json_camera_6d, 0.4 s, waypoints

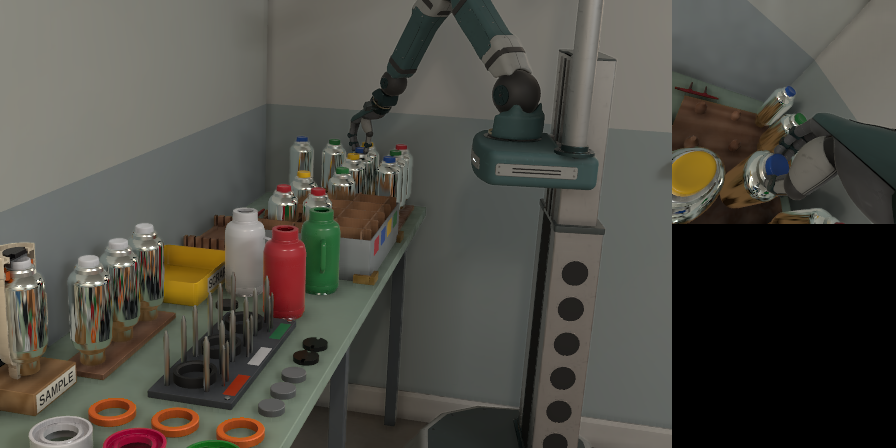R 74 -228 2605, -5 96 29, -60 -26 76, 31, tips 15 22 124, 24 67 126, 6 69 125. Base. Camera 689, 4 -96 -27
{"arm": {"position": [0.074, -0.228, 2.605], "rotation": [-0.801, 0.137, -0.583, -0.597, -0.257, 0.760], "gripper": 0.031, "thumb": [0.015, 0.022, 0.124], "index": [0.024, 0.067, 0.126], "middle": [0.006, 0.069, 0.125]}, "base": [0.000, 0.000, 0.000]}

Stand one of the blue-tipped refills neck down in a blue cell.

{"arm": {"position": [0.074, -0.228, 2.604], "rotation": [-0.801, 0.137, -0.583, -0.597, -0.257, 0.760], "gripper": 0.012, "thumb": [0.016, 0.039, 0.121], "index": [0.023, 0.058, 0.124], "middle": [0.007, 0.061, 0.123]}, "base": [0.000, 0.000, 0.000]}
